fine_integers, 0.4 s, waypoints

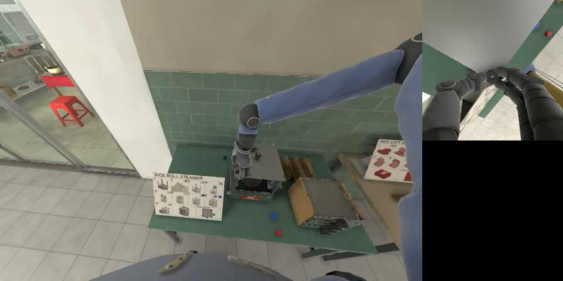R 558 -100 317, -1 0 -100, -88 -48 1, 16, tips 0 -23 176, 15 16 178, -15 15 178. Base. Camera 138 3 976, 70 7 -71, 10 -100 0
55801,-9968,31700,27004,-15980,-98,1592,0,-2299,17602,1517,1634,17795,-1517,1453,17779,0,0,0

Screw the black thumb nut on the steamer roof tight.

55845,-10076,31771,18781,-25119,-2,104,0,-248,16728,1517,103,17186,-1517,-32,17173,3,-2,-5
